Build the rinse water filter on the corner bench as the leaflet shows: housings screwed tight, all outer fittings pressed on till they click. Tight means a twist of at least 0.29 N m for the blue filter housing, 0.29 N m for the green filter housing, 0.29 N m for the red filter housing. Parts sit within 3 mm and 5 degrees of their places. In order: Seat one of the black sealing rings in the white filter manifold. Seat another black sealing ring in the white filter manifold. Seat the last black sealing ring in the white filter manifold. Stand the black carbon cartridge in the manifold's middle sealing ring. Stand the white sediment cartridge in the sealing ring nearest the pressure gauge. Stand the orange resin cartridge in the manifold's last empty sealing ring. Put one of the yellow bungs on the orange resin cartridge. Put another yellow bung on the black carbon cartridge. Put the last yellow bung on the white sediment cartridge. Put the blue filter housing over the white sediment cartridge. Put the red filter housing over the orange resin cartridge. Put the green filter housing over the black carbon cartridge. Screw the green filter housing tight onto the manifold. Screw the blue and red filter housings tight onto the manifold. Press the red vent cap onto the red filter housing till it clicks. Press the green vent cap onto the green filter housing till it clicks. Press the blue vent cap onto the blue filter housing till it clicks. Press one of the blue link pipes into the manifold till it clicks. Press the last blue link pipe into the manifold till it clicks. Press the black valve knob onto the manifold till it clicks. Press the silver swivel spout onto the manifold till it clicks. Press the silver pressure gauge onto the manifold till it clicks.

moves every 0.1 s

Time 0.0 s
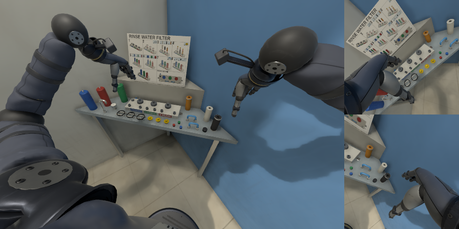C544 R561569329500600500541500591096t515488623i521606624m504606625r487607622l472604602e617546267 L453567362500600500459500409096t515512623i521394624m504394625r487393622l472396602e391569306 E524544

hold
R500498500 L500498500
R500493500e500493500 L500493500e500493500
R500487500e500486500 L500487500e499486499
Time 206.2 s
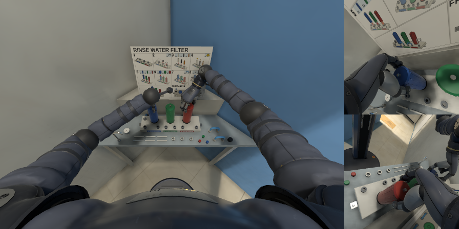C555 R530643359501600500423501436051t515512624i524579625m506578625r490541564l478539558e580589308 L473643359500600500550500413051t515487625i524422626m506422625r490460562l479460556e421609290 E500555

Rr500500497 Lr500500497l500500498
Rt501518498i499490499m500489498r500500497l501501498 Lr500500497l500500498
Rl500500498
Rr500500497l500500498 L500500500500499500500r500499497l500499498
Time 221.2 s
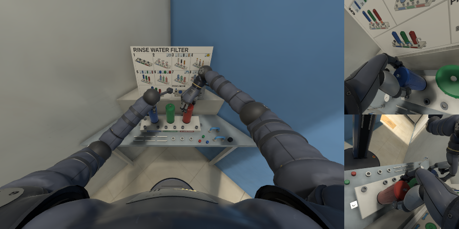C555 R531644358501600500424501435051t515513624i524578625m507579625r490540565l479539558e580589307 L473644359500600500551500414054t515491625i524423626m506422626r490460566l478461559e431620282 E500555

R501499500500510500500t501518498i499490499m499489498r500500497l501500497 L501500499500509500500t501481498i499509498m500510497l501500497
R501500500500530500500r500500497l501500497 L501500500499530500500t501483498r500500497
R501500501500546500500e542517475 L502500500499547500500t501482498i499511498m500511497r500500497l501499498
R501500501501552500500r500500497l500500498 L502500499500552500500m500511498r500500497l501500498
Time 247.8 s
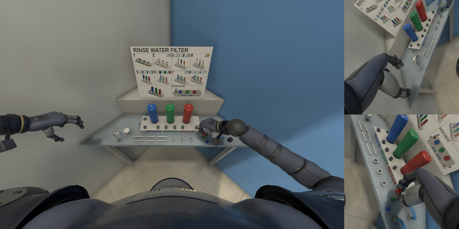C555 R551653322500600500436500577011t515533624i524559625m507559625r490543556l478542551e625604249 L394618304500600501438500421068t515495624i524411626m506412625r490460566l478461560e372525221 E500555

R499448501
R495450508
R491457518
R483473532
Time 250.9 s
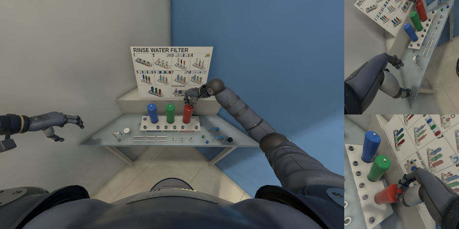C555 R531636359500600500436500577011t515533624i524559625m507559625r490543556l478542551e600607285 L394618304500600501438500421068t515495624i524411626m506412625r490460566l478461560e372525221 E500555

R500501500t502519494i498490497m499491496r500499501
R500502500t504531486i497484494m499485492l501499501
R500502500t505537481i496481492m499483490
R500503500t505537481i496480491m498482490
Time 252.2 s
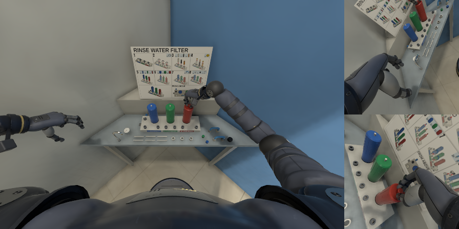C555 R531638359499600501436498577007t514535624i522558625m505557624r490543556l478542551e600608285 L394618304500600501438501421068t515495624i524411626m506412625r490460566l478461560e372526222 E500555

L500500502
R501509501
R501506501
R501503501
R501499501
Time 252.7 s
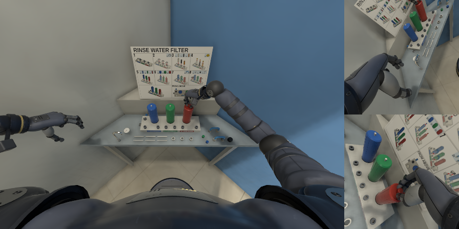C555 R531638359499600500436499576008t514535624i522558625m505557624r490543556l478542551e600608284 L394618304500600501438500421068t515495624i524411626m506412625r490460566l478461560e372525221 E500555

R501497501
R501497501
L501500500
hold
R501497501
hold
R501498501 L500500500
R501500501t504528487i498485493m500487493
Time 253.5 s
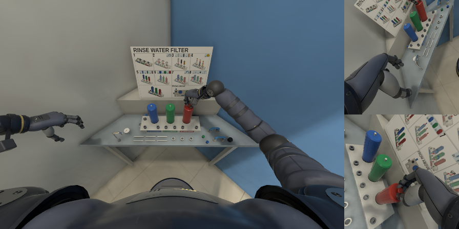C555 R531638359499600500436500576007t514535624i522558625m505557625r490543556l478542551e600608284 L394618304500600501438500421068t515495624i524411626m506412625r490460566l478461560e373525221 E500555

Rt501510497i500495498m500496498
Rt500499500i500501500m500501500
Rt500498500i500502500m500503500
Rt500497500i499503500m500503500
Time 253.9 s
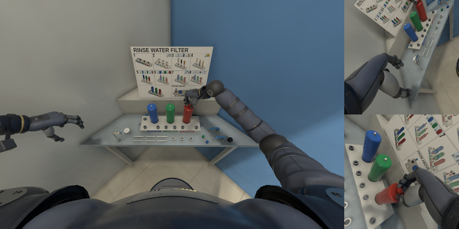C555 R531637359499600500436500577013t514532624i523561625m505559625r490543556l478542551e600608284 L394618304500600501438500421068t515495624i524411626m506412625r490460566l478461560e373525221 E500555

Rt500497500i499504500m500504500
Rt500492500i500509500m501508501r500498503l501498502
R499500500t501494500m501507500r500497504l500499503 L500500499
Ri501504500m501505500r500498507l501498505
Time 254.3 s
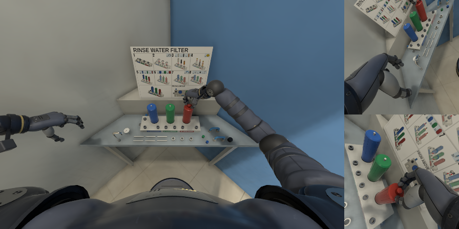C555 R531637359500600500436500577028t514525624i522569625m505567625r490541559l478541553e600608284 L394618304500600501438500421068t515495624i524411626m506412625r490460566l478461560e372525221 E500555

Ri501500500l500499503
Rr500499503l501498503
Rr500500502l500499503
Rr500500502
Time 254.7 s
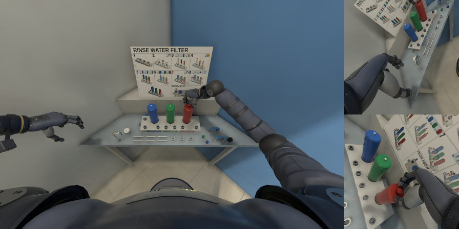C555 R531637359500600500436500577028t515525624i523569625m506568625r490540564l479539558e600608284 L394618304500600501438500421068t515495624i524411626m506412625r490460566l478461560e372525221 E500555

Rr500500502
Rl500500501
R500499499t500499500i500501500m501502500r500500501
R501490499
R502482498m500502500
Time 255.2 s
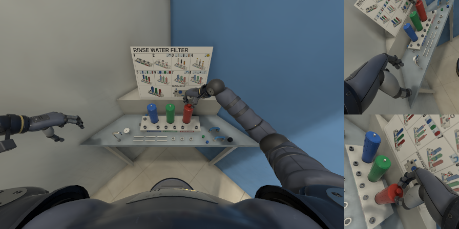C555 R531636359500600500436500577030t515524624i523569625m507569625r490540566l478539559e600607285 L394618304500600501438500421068t515495624i524411626m506412625r490460566l478461560e373525221 E500555

R507480493500496500500
R514484486500491500500
R519489481500487500500
R521496477500484500500
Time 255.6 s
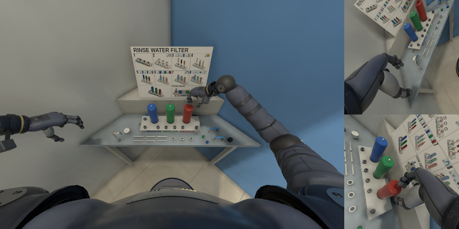C555 R537629352500600500425500566031t515524624i523570625m506570625r490540566l478539559e607604283 L394618304500600501438500421068t515495624i524411626m506412625r490460566l478461560e373525221 E500555

R523506476500483500500
R523517476499483500500
R522529476499483500500
R520539478500485500500
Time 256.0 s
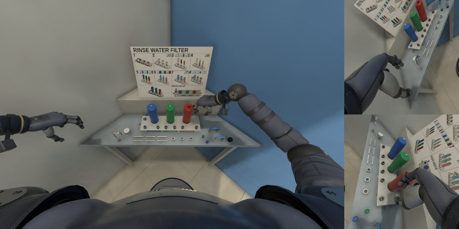C555 R547638341500600500410500545031t515524624i523570625m506570625r490540566l478539559e617602273 L394618304500600501438500421068t515495624i524411626m506412625r490460566l478461560e372525221 E500555

R519545480500487500500
R517547482499488500500
R515547484499488500500
R514547485500489500500
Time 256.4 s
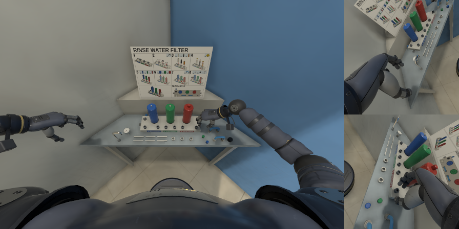C555 R554659334500600500404500527031t515524624i523570625m506570625r490540566l478539559e619605264 L394618304500600501438500421068t515495624i524411626m506412625r490460566l478461560e372525221 E500555

R513546486500490500500
R511542488500492499500
R507533493500495499500
R503523497
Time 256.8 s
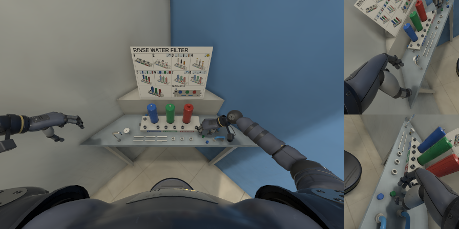C555 R558675330500600499402500517031t515524624i523570625m506570625r490540566l478539559e618609261 L394618304500600501438500421068t515495624i524411626m506412625r490460566l478461560e372525221 E500555

R500512499
hold
R500499500
hold
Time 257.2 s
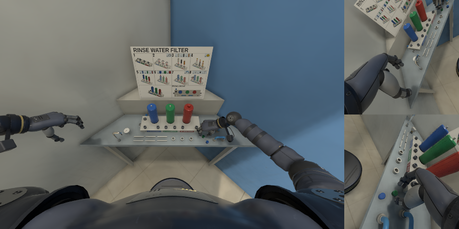C555 R558677329500600500402501517031t515524624i523570625m506570625r490540566l478539559e617610261 L394618304500600501438500421068t515495624i524411626m506412625r490460566l478461560e373525221 E500555

hold
hold
R500508501501500501500
R500515502
R500516501
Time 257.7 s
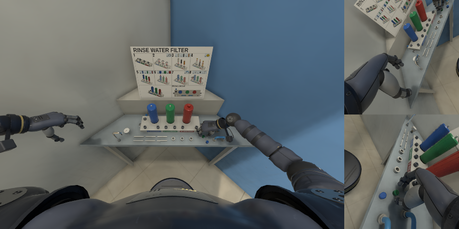C555 R558679330500600500402500517031t515524624i523570625m506570625r490540566l478539559e615611260 L394618304500600501438500421068t515495624i524411626m506412625r490460566l478461560e372525221 E500555

R500513500
R500508499
hold
R500500500
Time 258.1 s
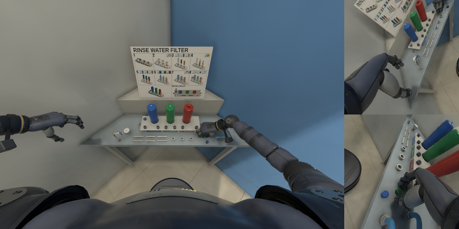C555 R558684330500600500402500518031t515524624i523570625m506570625r490540566l478539559e614612261 L394618304500600501438500421068t515495624i524411626m506412625r490460566l478461560e372525221 E500555

Rt500504500i500496500m500496500
Rt500505500i500495500
Ri500495500m500495500
Rt500504500i500495500m500495500
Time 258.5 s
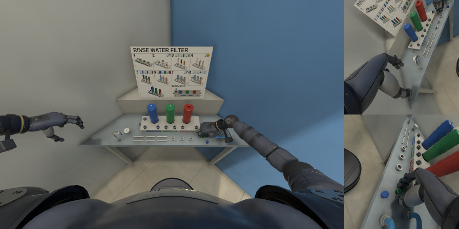C555 R558684330500600500402500518021t515529624i523565625m506565625r490540566l478539559e614612261 L394618304500600501438500421068t515495624i524411626m506412625r490460566l478461560e372525221 E500555

Rt500504500i500495500m500495500
Ri500495500m500495500
Rt500504500i500495500m500495500
Rt500502500m500495500
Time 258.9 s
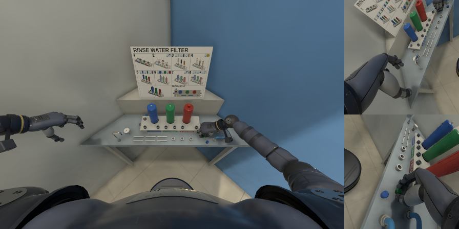C555 R558684330500600500402500518013t515532624i524560626m506560625r490540566l478539559e614612261 L394618304500600501438500421068t515495624i524411626m506412625r490460566l478461560e372525221 E500555

Rt500499500i500500499m500495500
Rt501503499i500497499m500499499
Rt501509498i499496499m500499499r500500499l501500499
Rt501510498i499495499r500500497l501500497
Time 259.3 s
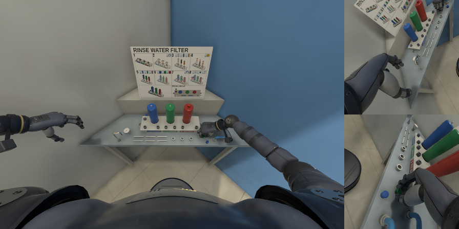C555 R558684330500600500402500518012t515532624i524559626m506558625r490540565l479539559e614612261 L394618304500600501438500421068t515495624i524411626m506412625r490460566l478461560e372525221 E500555

R500499500m500498499
R500495500r500500497l501500497
R500491500i499494498m500497498r500500497l500500498
R500489500r500500497l500500498
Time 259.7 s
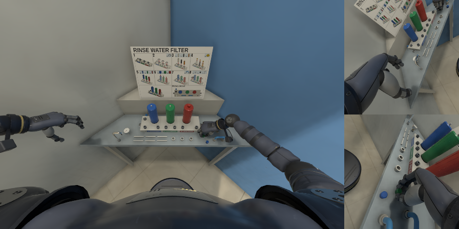C555 R558681330500600500402500518011t515533625i524559626m506558625r490540561l479539555e615612260 L394618304500600501438500421068t515495624i524411626m506412625r490460566l478461560e372525221 E500555

R500489500m500497499r500500497l500501498
R500493500r500501497
Rt501509497l500501498
hold
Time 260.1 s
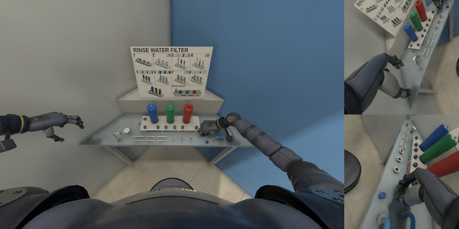C555 R558679330500600500402500518011t515533624i524559626m506558625r490541558l479540553e616611260 L394618304500600501438500421068t515495624i524411626m506412625r490460566l478461560e372525221 E500555

Rr499501498l500501499
R500498500i499494498l500501499
R500489500
R500478500r500501499l500501499
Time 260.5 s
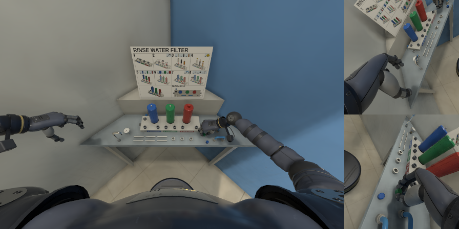C555 R558676330500600501402500518011t515533624i524559626m506558625r490541557l478541552e617610260 L394618304500600501438500421068t515495624i524411626m506412625r490460566l478461560e372525221 E500555

R500464500t501509498
R500452500i499493498r500502499
R500445500t502510497m500496498
R500443500
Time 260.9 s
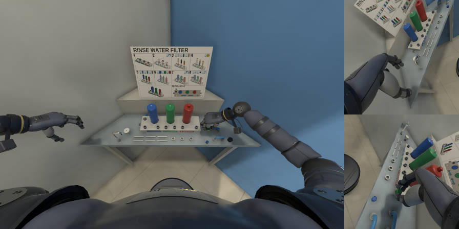C555 R558654330500600501402500518010t515533624i524558626m506558625r490543556l478542551e622603261 L394618304500600501438500421068t515495624i524411626m506412625r490460566l478461560e372525221 E500555

R500443500
R497444502
R483453509499503500500
R469466517499506500500
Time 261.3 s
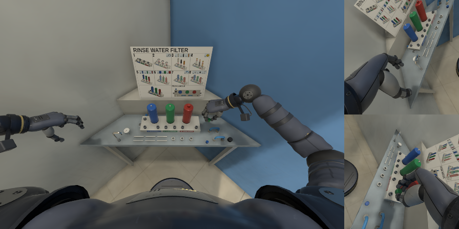C555 R553632333500600500402500521010t515533624i524559626m506558625r490543556l478542551e624597267 L394618304500600501438500421068t515495624i524411626m506412625r490460566l478461560e372525221 E500555

R457482523499508500500
R450494526500509500500
R448499527500509500500
R449500527500509500500
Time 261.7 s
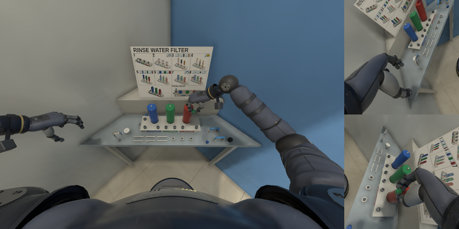C555 R532629344500600499406500533010t515533624i524559626m506558625r490543556l478542551e610601282 L394618304500600501438500421068t515495624i524411626m506412625r490460566l478461560e373525221 E500555

R449500527501509500500
R449501526501509501500
R450501526501510501500
R454502524501510500500
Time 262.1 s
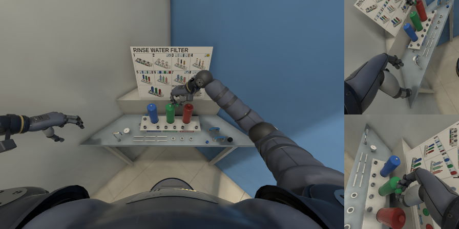C555 R509629355500600499412500547010t515533624i524559626m506558625r490543556l478542551e591603294 L394618304500600501438500421068t515495624i524411626m506412625r490460566l478461560e372525221 E500555

R467507517501506500500
R482511510500503500500
R494507505
R499502501i498492497m500497499
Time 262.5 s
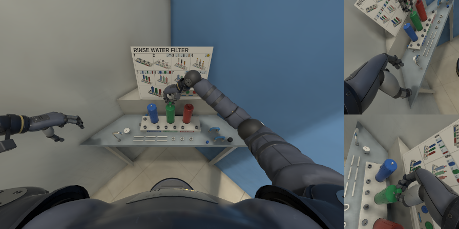C555 R502632359500600499414500551010t515533624i524559626m506558625r490543556l478542551e581603298 L394618304500600501438500421068t515495624i524411626m506412625r490460566l478461560e373525221 E500555

hold
R500501499501500500500
hold
hold
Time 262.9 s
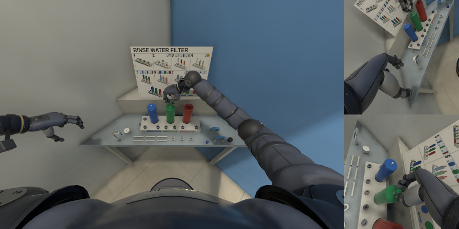C555 R502632359500600500414500551010t515533624i524558625m507558625r490543556l478542551e581604298 L394618304500600501438500421068t515495624i524411626m506412625r490460566l478461560e373525221 E500555

R500502500
R500505500
R500506500
R500506500
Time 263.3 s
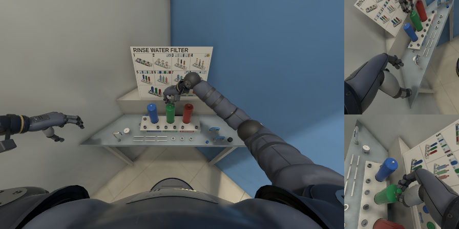C555 R502634359500600500414500551010t515533624i524558625m507558625r490543556l478542551e581604298 L394618304500600501438500421068t515495624i524411626m506412625r490460566l478461560e372525221 E500555

R499506500
R500506499
hold
hold
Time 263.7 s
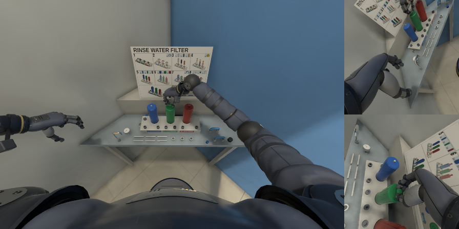C555 R502636359500600500414500551010t515533624i524558625m507558625r490543556l478542551e581605297 L394618304500600501438500421068t515495624i524411626m506412625r490460566l478461560e373525221 E500555

hold
R500501501t503519494i497488496m499493497r500499501l501500501
Rt505531487i496482493m499487494
R500502500t506537482i496479490m499485492
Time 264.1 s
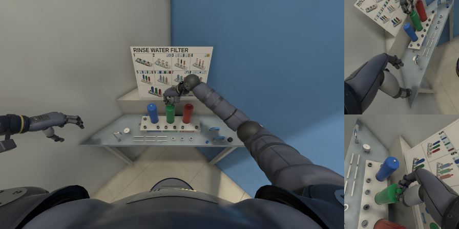C555 R502636359500600500414500551009t515534624i523558626m506556625r490542557l479542552e581605297 L394618304500600501438500421068t515495624i524411626m506412625r490460566l478461560e373525221 E500555

R500503500t506537481i496477489m499485492r500501500
R500505500r500501499l500500499
R500508500t502537481m499487493
R500511500
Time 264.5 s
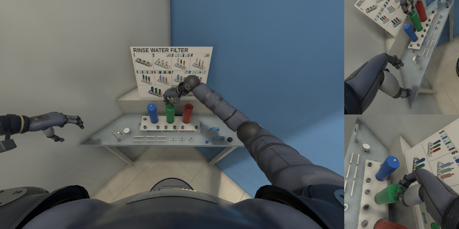C555 R502637360500600500414499551007t518535624i523559626m506555624r490543556l478542551e581606297 L394618304500600501438500421068t515495624i524411626m506412625r490460566l478461560e372526222 E500555

R499512500
R499512499
Rt500536481m499489495
Rt502537481i497480491m499486493
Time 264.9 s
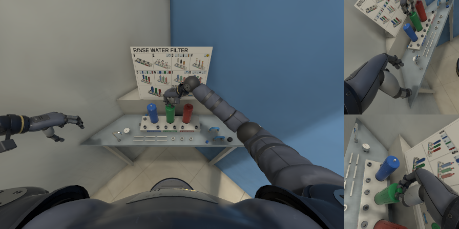C555 R502638360499600501414499551007t518534624i523558625m505554623r490543556l478542551e581606297 L394618304500600501438500421068t515495624i524411626m506412625r490460566l478461560e372526222 E500555

hold
R500510500
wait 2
R500507500
R500503500
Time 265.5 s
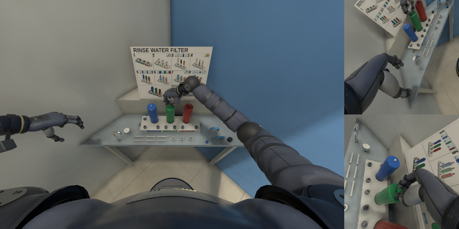C555 R502638360499600501414499550007t518534624i522558625m505554623r490543556l478542551e581606297 L394618304500600501438500421068t515495624i524411626m506412625r490460566l478461560e372526222 E500555

R500500500
R499497500
R500497500
L500499500
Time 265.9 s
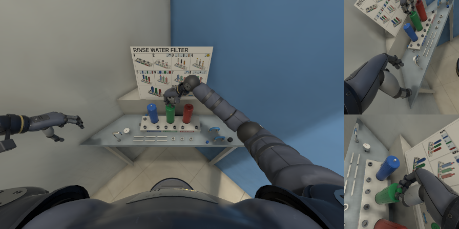C555 R502637359500600500414500550007t518534624i522559626m505554624r490543556l478542551e581605296 L394618304500600501438500421068t515495624i524411626m506412625r490460566l478461560e372525221 E500555

hold
L500500500
hold
R500499500
R500500500t501528488i499483493m500489494
Rt500510497i500494498m500496498
Rt500499500i499501500m500501500
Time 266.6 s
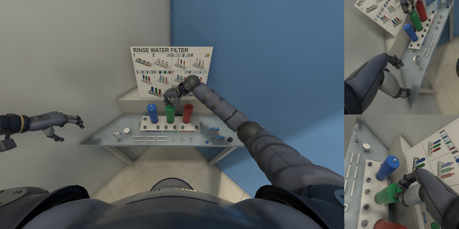C555 R502637359500600500414500551008t519533624i524559626m505554624r490543556l478542551e581606297 L394618304500600501438500421068t515495624i524411626m506412625r490460566l478461560e372525221 E500555

Rt500498500i499502500m500502500
R499500499t500497500i499503500m500503500 L500500499
Rt500497500i499504500m500504500 L500500499
Rt498492500i500508500m500512501r500498503l500498504
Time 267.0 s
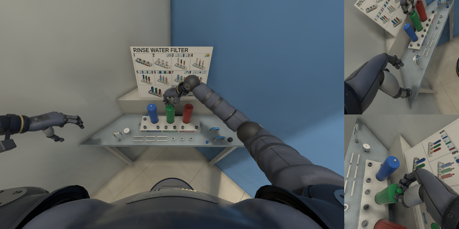C555 R502637359500600500414500551017t519530624i522564626m505558624r490543556l478542551e581606297 L394618304500600501438500421068t515495624i524411626m506412625r490460566l478461560e372525221 E500555

Rt497494500i501506499m500513501r500497504l500499503
Rt497497500m501508501r500498507l501498506
hold
Ri501500500r500499503l500500503
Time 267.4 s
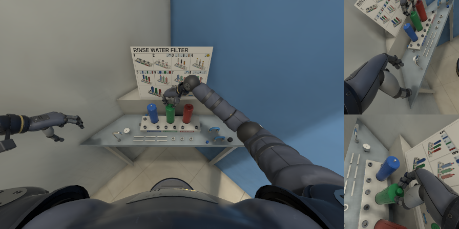C555 R502637359500600500414500551029t516525624i523569625m506569625r490540563l479539557e581606297 L394618304500600501438500421068t515495624i524411626m506412625r490460566l478461560e373525221 E500555

Rr500500502l500500502
Rr500500502l500500502
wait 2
R501491500t499499500i500501500m500501500r500500501
R504481498
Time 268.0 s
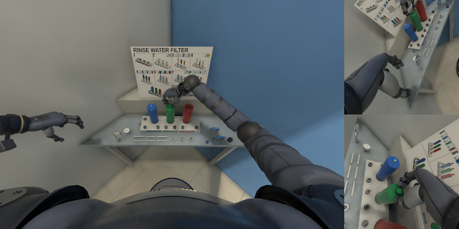C555 R502636359500600500414500551029t515525624i524569625m506569625r490540566l479539559e581605297 L394618304500600501438500421068t515495624i524411626m506412625r490460566l478461560e373525221 E500555

R516479490500502500500
R530484480500505500500t500499500
R541490474500507500500
R545495471500507500500
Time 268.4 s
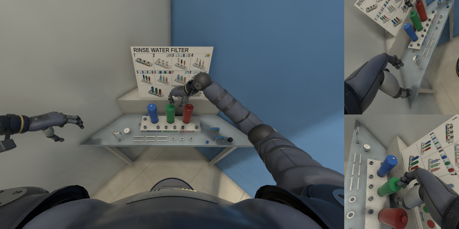C555 R514628352500600501417500556031t515524624i524569625m506570625r490540566l479539559e593605292 L394618304500600501438500421068t515495624i524411626m506412625r490460566l478461560e373525221 E500555

R545504471499507500500
R544512472499507500500e543500465
R541521474499506500500
R538527476499506500500
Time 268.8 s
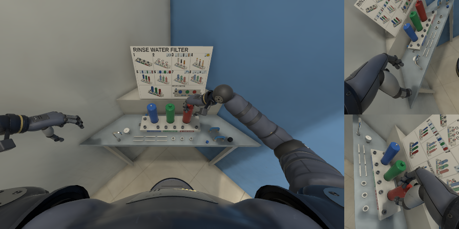C555 R530631341500600501423499564031t515524624i524569625m506570625r490540566l479539559e611605276 L394618304500600501438500421068t515495624i524411626m506412625r490460566l478461560e372525221 E500555

R536532477500506500500
R534536479500505500500
R531539480499505499500
R529541481500505499500
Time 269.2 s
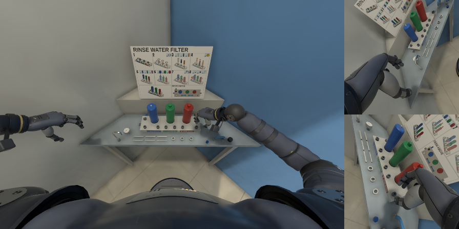C555 R547648330500600500429500571031t515524624i524569625m506570625r490540566l479539559e623604259 L394617304500600501438500421068t515495624i524411626m506412625r490460566l478461560e372525221 E500555

R528542482500504500500
R528542483500504500500
R526541484500504500500
R522538486500504500500
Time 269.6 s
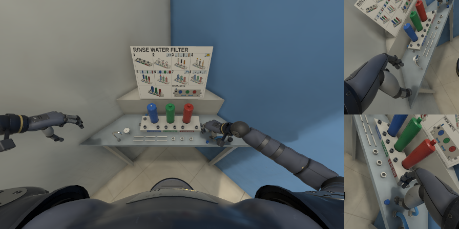C555 R560667323500600500434500575031t515524624i524569625m506570625r490540566l479539559e628602247 L394617304500600501438500421068t515495624i524411626m506412625r490460566l478461560e373525221 E500555

R513531491
R506522496
R501512499
hold
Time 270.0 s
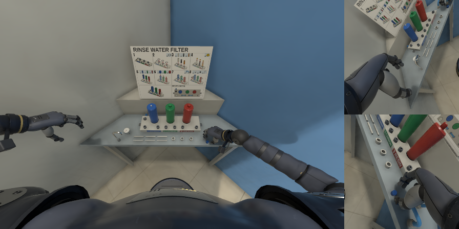C555 R563677320500600500435500576031t515524624i524569625m506570625r490540566l479539559e627603244 L394617304500600501438500421068t515495624i524411626m506412625r490460566l478461560e373525221 E500555

hold
hold
hold
R500507500
